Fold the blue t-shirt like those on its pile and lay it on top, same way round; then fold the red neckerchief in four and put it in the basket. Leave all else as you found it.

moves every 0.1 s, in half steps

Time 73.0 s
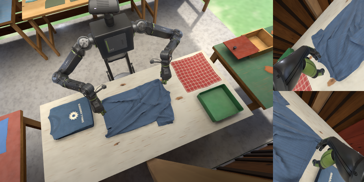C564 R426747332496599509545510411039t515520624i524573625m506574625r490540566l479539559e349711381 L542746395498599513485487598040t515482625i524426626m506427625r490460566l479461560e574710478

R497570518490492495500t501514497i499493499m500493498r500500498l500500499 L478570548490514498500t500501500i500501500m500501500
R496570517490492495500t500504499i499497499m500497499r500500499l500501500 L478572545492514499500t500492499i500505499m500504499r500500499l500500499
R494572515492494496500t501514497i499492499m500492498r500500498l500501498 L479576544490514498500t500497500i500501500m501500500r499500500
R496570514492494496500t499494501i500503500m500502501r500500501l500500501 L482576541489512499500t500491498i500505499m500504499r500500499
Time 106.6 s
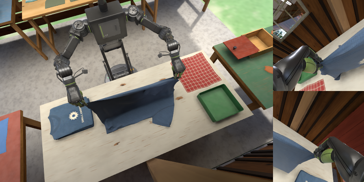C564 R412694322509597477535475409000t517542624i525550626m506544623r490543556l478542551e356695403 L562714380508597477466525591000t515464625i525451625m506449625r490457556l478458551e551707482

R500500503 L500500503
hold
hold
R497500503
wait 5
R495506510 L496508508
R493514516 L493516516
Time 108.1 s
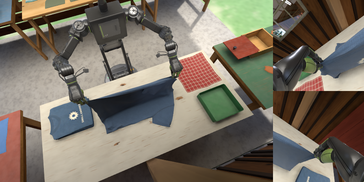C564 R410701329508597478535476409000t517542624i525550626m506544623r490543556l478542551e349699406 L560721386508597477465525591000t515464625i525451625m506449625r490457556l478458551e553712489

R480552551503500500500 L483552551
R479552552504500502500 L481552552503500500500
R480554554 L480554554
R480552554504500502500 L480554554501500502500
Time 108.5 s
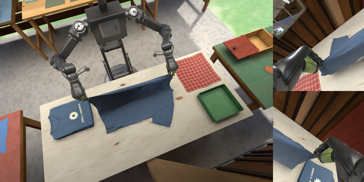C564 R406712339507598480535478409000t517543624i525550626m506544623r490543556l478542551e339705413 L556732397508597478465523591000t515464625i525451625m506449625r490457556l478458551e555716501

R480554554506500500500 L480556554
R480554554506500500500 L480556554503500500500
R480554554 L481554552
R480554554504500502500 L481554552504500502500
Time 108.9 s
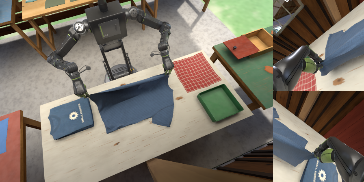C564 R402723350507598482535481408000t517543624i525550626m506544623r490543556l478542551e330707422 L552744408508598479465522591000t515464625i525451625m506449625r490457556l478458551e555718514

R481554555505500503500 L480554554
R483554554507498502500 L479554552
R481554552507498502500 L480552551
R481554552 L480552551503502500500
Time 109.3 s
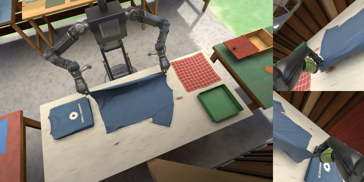C564 R398735361505599486536486408000t517543624i525550626m506544623r490543556l478542551e322705430 L548755419507598481465521591000t515464625i525451625m506449625r490457556l478458551e555718525

R483554551504500502500 L480554551
R483554551507500502500 L480554551503500500500e500486537
R483552551507500502500 L482552550e499486533
R485550547505500503500 L482550547501500502500e496492532
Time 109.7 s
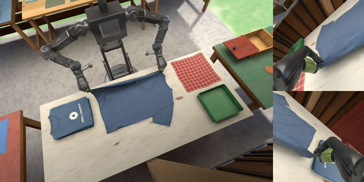C564 R394747372504599490535489407000t517543624i525550626m506543623r490543556l478542551e315701437 L543767429507598482465519592000t515464625i525451625m506449625r490457556l478458551e555715533

R487544540504500502500 L484544540
R489536533503500500500 L487534532503500500500
R491526523503500500500 L491526523503500500500
R494520515503500500500 L493520516
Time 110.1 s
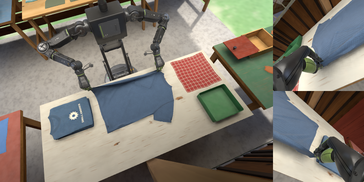C564 R391754380503600492535492407000t517543624i525550626m506543623r490543556l478542551e313697440 L540774436507598483465518592000t515464625i525451625m506449625r490457556l478458551e554715538

R500512500504500502500 L498510510
R507508486505500503500
R512508471508500504500e525540477 L500502500
R517512462512500505500e534544466
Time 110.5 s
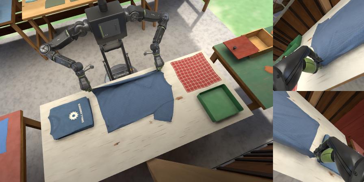C564 R393757377501600497535497407000t517544624i525550626m505542622r490543556l478542551e315702438 L540775438507598483465518592000t515464625i525451625m506449625r490457556l478458551e553715539

R521514456514500504500e541548462
R521518456514500504500
R519522458511500504500
R518524459508500504500
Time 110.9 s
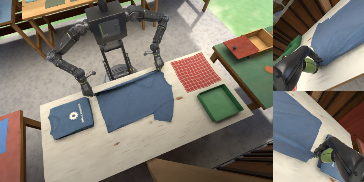C564 R397760368498600507536507407000t517544623i525551626m505542623r490543556l478542551e325712430 L540775437506598483465518592000t515464625i525451625m506449625r490457556l478458551e553715539

R517526462508500504500
R516530463505500503500
R516534466504500502500
R513536468
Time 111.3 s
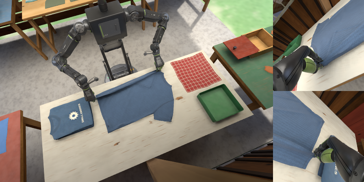C564 R401767360495599512536513408000t517544623i525551626m505542623r490543556l478542551e334718424 L540775437507598483465518592000t515464625i525451625m506449625r490457556l478458551e553715539

R510536471501500502500
R509536477
R507528484
R504520489
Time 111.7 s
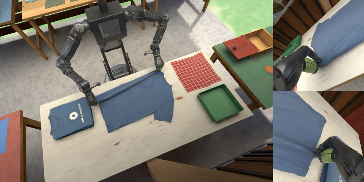C564 R403774355495599514536515408000t517544623i525551626m505542623r490543556l478542551e340722422 L540775437506598483465518592000t515464625i525451625m506449625r490457556l478458551e553715539

R500510494
R500504500
hold
hold
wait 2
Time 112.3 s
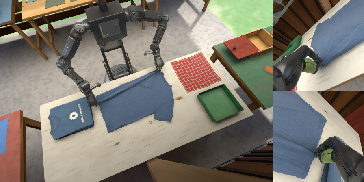C564 R403775354495599513536514408000t517544623i525551626m505542623r490543556l478542551e340723422 L540775437506598483465518592000t515464625i525451625m506449625r490457556l478458551e553715539

hold
L500502500
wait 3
Rt503531482i492480490m499491493r500500501l500500501 Lt505462480i493518491m499515490
Rt500513493i497495497m500505499r500498504l501498502 Lt502480491i497503497m500502496r500501504l501502502
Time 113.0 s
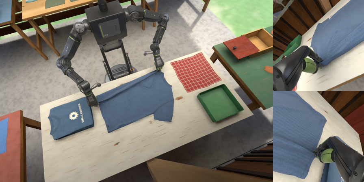C564 R403775354495599513536514408000t517545623i526551626m505543622r490543556l478542551e340723422 L540776437506598483465518592000t515464625i525450626m506449625r490457556l478458551e553715539

Rt498487500i499513500m501520502r500497508l501498504 Lt501504498i501484501m501485500r500502508l501502506
Rt498475502i499520501m501525503r500498505l501498507 Lt500516500i500479500m501479501r500501506l501502507
Rt497472502i499519499m501525503 Lt500520501i500481500m500479501
Ri499513499m500517501r500500502 Li498485499r500500502l500501503
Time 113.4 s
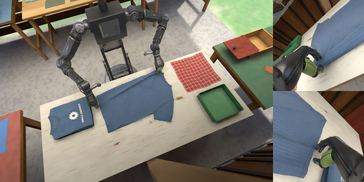C564 R403775354495599513536514408033t515522625i525571626m506569625r490540562l479539558e340723422 L540776437507598483465518592034t515478625i524429626m506427625r490459563l479461558e553715539

Rt499495500i499505499m500508501l500500502 Lt500505500i499495499m500497500r500500502l500500502
Rt500501500i499500500m500502501r500500502
Ri500499500m500499500r500500502 Lt500499500i500502500r500500502
Rr500500502
Lr500501501
hold
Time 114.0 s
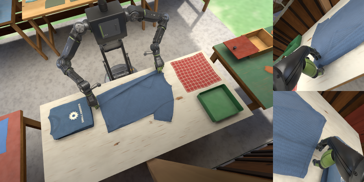C564 R403775354495599513536514408038t515520624i524573625m506573625r490540566l479539559e340723422 L540776437506598483465518592038t515480624i523427625m506427625r490460566l478461560e553715539

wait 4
R500498500 L501496502501500502500
R499490498 L503486500504500502500
R499478498 L504474499507500502500
R499468498 L504460499510500505500
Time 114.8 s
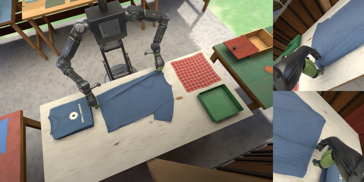C564 R403773354495599513536514408038t515520624i524573625m506573625r490540566l479539559e340722421 L541773437505599486465515592038t515480624i523427625m506427625r490460566l478461560e555713538

R499458498 L505450496511500504500
R500452497 L504444489511500504500
R502448496502502499500 L504442481511500504500
R505448496 L505444469508500504500
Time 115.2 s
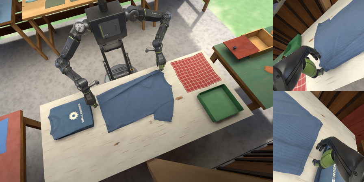C564 R404762353495599513535514407038t515520624i524573625m506573625r490540566l479539559e340718419 L541761435502600495464506593038t515480624i523427625m506427625r490460566l478461560e557709533

R509446495 L506446461508500504500
R510446494 L507446455508500504500
R510448494 L507448452508500504500
R513448494501500502500 L507452450510500502500
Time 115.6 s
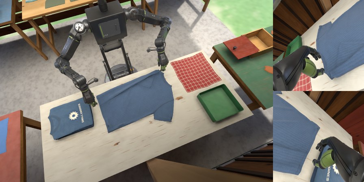C564 R406750351495599514535514407038t515520624i524573625m506573625r490540566l479539559e342715416 L543749426499600501465499594038t515480624i523427625m506427625r490460566l478461560e557714521

R515450493 L507452450510500502500
R516452494 L504452449508500504500
R516452494502500499500 L503454453505500503500
R520454493e523478478 L503456453505500503500
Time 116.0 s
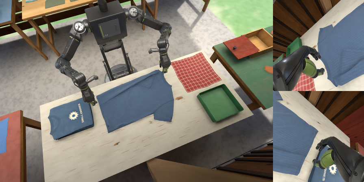C564 R409739350495599514535515407038t515520624i524573625m506573625r490540566l479539559e347712412 L544738415497600508465492593038t515480624i523427625m506427625r490460566l478461560e556715504

R523454493501500502500e528476477 L501458452506498500500
R526456491501500502500e532476476 L499460449506498500500
R531458490e536480477 L500460448504500502500
R533460493 L499462446504500502500
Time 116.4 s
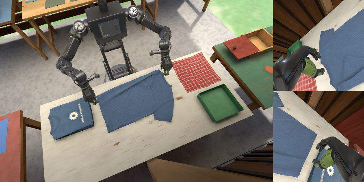C564 R415730347494599515535516408038t515520624i524573625m506573625r490540566l479539559e353707406 L544729404495599513465486593038t515480624i523427625m506427625r490460566l478461560e552711488

R533460493 L497464447504500502500
R532466491503500500500 L497470453504500502500
R529472494 L498476460503500500500
R523480496 L498482470503500500500
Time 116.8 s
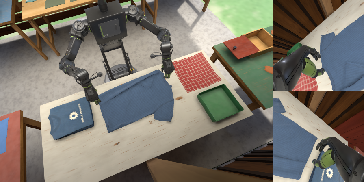C564 R422722345494598517535518408038t515520624i524573625m506573625r490540566l479539559e362702402 L544722393494598516465483592038t515480624i523427625m506427625r490460566l478461560e548705475

R512488498 L499490483
L498494494
hold
hold
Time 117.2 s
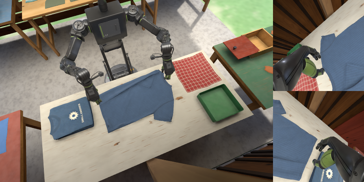C564 R424720345494598517535518408038t515520624i524573625m506573625r490540566l479539559e364701402 L543720390494598517465482592038t515480624i523427625m506427625r490460566l478461560e546704472

hold
L485516507497500500500t500497500m500501500
L466532516496502498500t501488498i500505500m500506499r500500498l501500498
R500500503 L448548523495502497500t500495499i500502500m500503499r501500500l501500500
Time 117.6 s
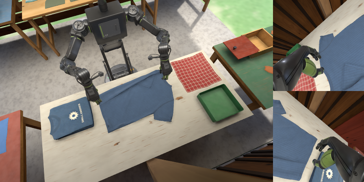C564 R424720345494598517535518408038t515520624i524573625m506573625r490540566l479539559e364701402 L539725392495599515466484593029t516473624i523430625m506430625r490460565l479461559e547707474

L439560528493502498500t501487497i500507499m500507498r500500498l500500498
L441570526493504498500t499505501i500499500m500498501r500500501l500500501
L443574525493504498500m500498501
L448574523493504498500
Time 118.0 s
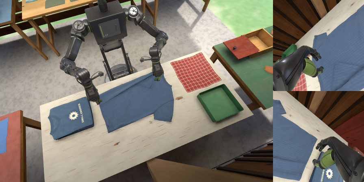C564 R424720345494598517535518408038t515520624i524573625m506573625r490540566l479539559e364701402 L526740397497600509468490594030t515475624i523430625m506430625r490460566l479461559e546718481

L456576522492504496500e497538537
L463580521492502496500
L467582520493502498500
L472586516493502498500
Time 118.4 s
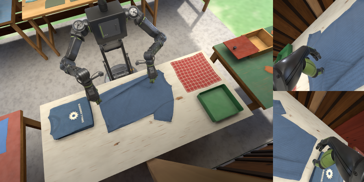C564 R424720345494598517535518408038t515520624i524573625m506573625r490540566l479539559e364701402 L518757401499600504469496595032t515477624i523429625m506429625r490460566l479461560e544726489

L478586514493500498500
L483572511494500500500
L489552509
L495528507497500500500
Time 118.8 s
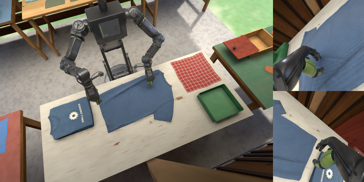C564 R424720345494598517535518408038t515520624i524573625m506573625r490540566l479539559e364701402 L515771402500600500469499595032t515477624i523429625m506429625r490460566l479461560e542733494

L498510501
hold
hold
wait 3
L500498503
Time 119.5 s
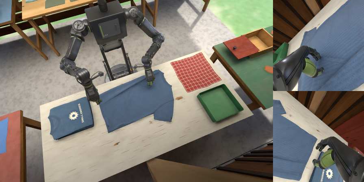C564 R424720345494598517535518408038t515520624i524573625m506573625r490540566l479539559e364701402 L515772402500600500469500595032t515477624i523429625m506429625r490460566l479461560e541734495

hold
L501500502
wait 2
L500504500
L500512500
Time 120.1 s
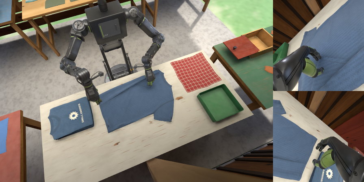C564 R424720345494598517535518408038t515520624i524573625m506573625r490540566l479539559e364701402 L516772402500600500469500595032t515477624i523429625m506429625r490460566l479461560e541734495

L502518499
L503520500
L503518500
L502518499
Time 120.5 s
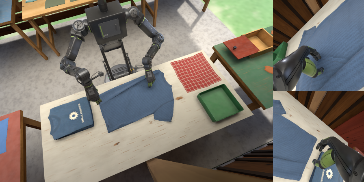C564 R424720345494598517535518408038t515520624i524573625m506573625r490540566l479539559e364701402 L516776402500600500469500595032t515477624i523429625m506429625r490460566l479461560e541735495

L502516499
L501510502502502499500
L501506502
L500504500500500500500
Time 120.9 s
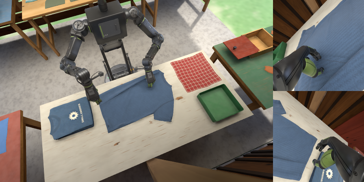C564 R424720345494598517535518408038t515520624i524573625m506573625r490540566l479539559e364701402 L516778401500600500470500595032t515477624i523429625m506429625r490460566l479461560e540735495

L498506501
Lt500501500
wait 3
L500506503i501499501m500499501
hold
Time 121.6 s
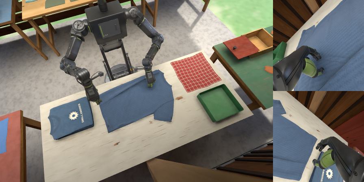C564 R424720345494598517535518408038t515520624i524573625m506573625r490540566l479539559e364701402 L516778401500600500470500595032t515478624i524430626m506430625r490460566l479461560e540735495

Lt501500500i501498501
Lm500498500
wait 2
Lt500495500i500506500m500504500
hold
L500504503i500507499m500504500
Lt500495500i500507499m500505500
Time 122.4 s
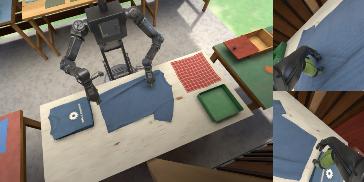C564 R424720345494598517535518408038t515520624i524573625m506573625r490540566l479539559e364701402 L516778401500600500470500595025t515474624i524435626m506433625r490460566l479461560e540735495

Li500506500
Lt500495500m500505500
L498506504t500495500i499505500m500505500
Lt500495499i499507499m500505500
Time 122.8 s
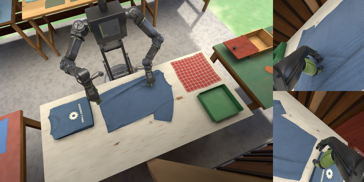C564 R424720345494598517535518408038t515520624i524573625m506573625r490540566l479539559e364701402 L516778401500600500470500595017t515470625i524439626m507438625r490460566l479461560e540735495

Lt500494499i500507499m500505500
Lt500494500i500507500m500505500
L500504503i500506500m500505500
Lt500495500i499507499m500505500
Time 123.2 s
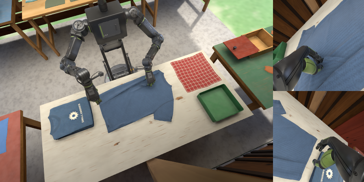C564 R424720345494598517535518408038t515520624i524573625m506573625r490540566l479539559e364701402 L516778401500600500470500595006t515466625i524446626m507444626r490460566l479461560e540735495

Lt500493499i499507498m500506500
Lt500492499m500506499
Lm500506499
Lt500496499i499501500m499503499
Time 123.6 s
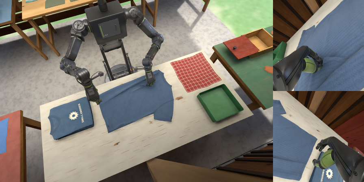C564 R424720345494598517535518408038t515520624i524573625m506573625r490540566l479539559e364701402 L516778401500600500470500595000t515464626i524450625m507448626r490460566l479461560e540735495

Lt502481493i497508497m498509495r500500499l500500499
Lt504467485i495515493m498516491r500500497l500500497
Lt506459478i494520490m498520488l501500497
Lt506461478r500500497
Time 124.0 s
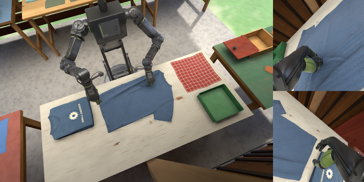C564 R424720345494598517535518408038t515520624i524573625m506573625r490540566l479539559e364701402 L516778401500600500470500595000t515458624i523455624m505450625r490460563l479461557e540735495

L500504503t505465479i495515492r500500497l501499498
Ll501500498
Lr500500497l500500498
L500506503r500500497l500500498
Ll500500498
Lr500499497l500499498
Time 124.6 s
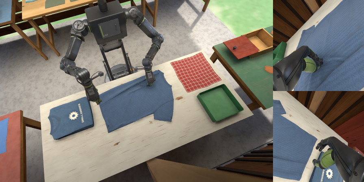C564 R424720345494598517535518408038t515520624i524573625m506573625r490540566l479539559e364701402 L516778401500600500470500595000t515457624i523454624m506450625r490460559l479460553e540735495

L500504503l500499498
hold
Lr500499499l500499499
hold
Lr499498499
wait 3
L500500503
